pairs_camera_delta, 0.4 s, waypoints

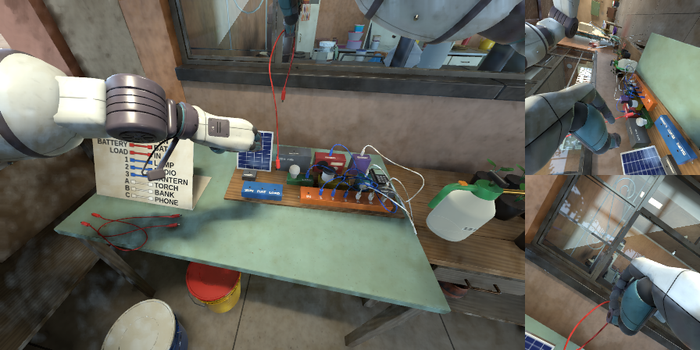R 67 -366 479, 7 30 95, 11 -95 29, 0, tips 24 48 134, 28 64 136, 9 56 79. L -47 -72 501, 15 5 99, -99 4 15, 11, tips 21 -36 153, 23 -81 155, 9 -54 93. Base. Camera 583, 0 -75 -66

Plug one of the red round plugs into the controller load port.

R: position x=+1 y=+0 z=-3 rotation rx=+0.1 ry=+0.1 rz=+0.0 thumb thumb_x=+1 thumb_y=+6 thumb_z=-4 index index_x=+1 index_y=-5 index_z=-3 middle middle_x=+0 middle_y=-1 middle_z=+1 | L: position x=+1 y=+0 z=-2 rotation rx=+0.1 ry=+0.1 rz=+0.0 grip=+1 thumb thumb_x=+0 thumb_y=+0 thumb_z=+0 index index_x=-1 index_y=+0 index_z=+0 middle middle_x=+0 middle_y=+0 middle_z=+0 | base forward=+0 left=+0 turn_left=+0.0
